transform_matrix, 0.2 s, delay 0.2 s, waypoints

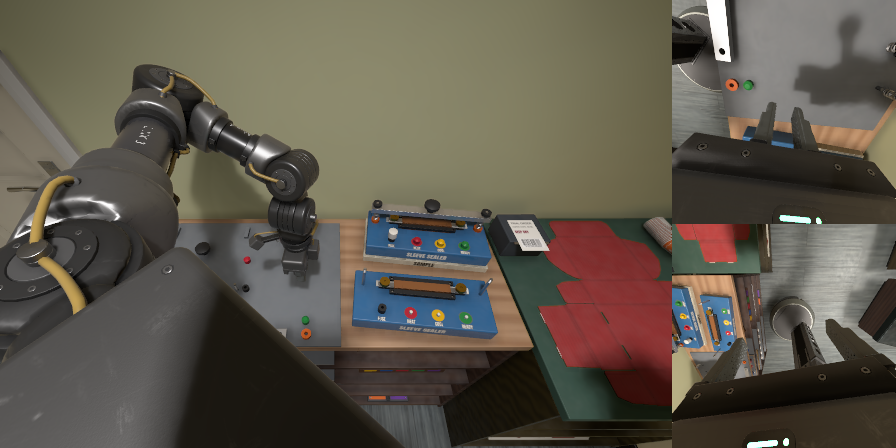R 371 -290 1365, 0 0 -100, -61 -79 0, 110. L 356 359 980, 1 0 -100, 83 55 1, 23. Head 40 49. Camera 111 50 1595, 51 42 -75, 64 -77 0
right matrix: 0.794 -0.608 -0.001 0.371 -0.608 -0.794 0.000 -0.290 -0.001 0.000 -1.000 1.365; gripper: 0.110
left matrix: -0.554 0.832 0.009 0.356 0.832 0.554 0.002 0.359 -0.003 0.009 -1.000 0.980; gripper: 0.023
head: 0.691 0.851

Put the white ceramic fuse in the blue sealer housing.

right matrix: 0.793 -0.609 0.000 0.369 -0.609 -0.793 -0.001 -0.290 0.001 0.001 -1.000 1.366
left matrix: -0.554 0.832 0.003 0.300 0.832 0.554 -0.002 0.442 -0.003 0.001 -1.000 0.960
